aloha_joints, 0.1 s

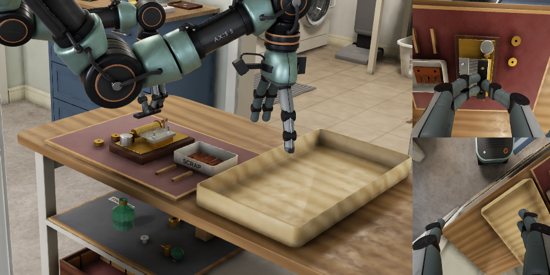R joints 30 -10 87 -10 -116 -89, 564 -184 257, 0 1 -100, 0 100 1, 126, tips 0 -75 146, 12 74 147, -12 74 147. L joints 2 22 95 23 -97 -55, 440 349 119, -1 0 -100, -54 84 1, 2, tips 0 9 144, 12 -10 145, -12 -10 146. Torso joints 889. Base. Camera 124 -1253 693, 26 89 -37, 96 -27 4
[0.035, 0.388, 1.666, 0.397, -1.688, -0.962, 0.01, 0.000, 0.009, 0.144, 0.012, -0.010, 0.145, -0.012, -0.010, 0.146, 0.527, -0.173, 1.515, -0.172, -2.033, -1.557, 1.00, 0.000, -0.075, 0.146, 0.012, 0.074, 0.147, -0.012, 0.074, 0.147, 0.889, 0.000, 0.000, 0.000]

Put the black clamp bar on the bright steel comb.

[0.109, 0.270, 1.602, 0.277, -1.702, -0.992, 0.00, 0.000, -0.006, 0.136, 0.012, 0.002, 0.140, -0.012, 0.002, 0.141, 0.525, -0.176, 1.518, -0.174, -2.035, -1.557, 1.00, 0.000, -0.075, 0.146, 0.012, 0.074, 0.147, -0.012, 0.074, 0.147, 0.890, 0.000, 0.000, 0.000]
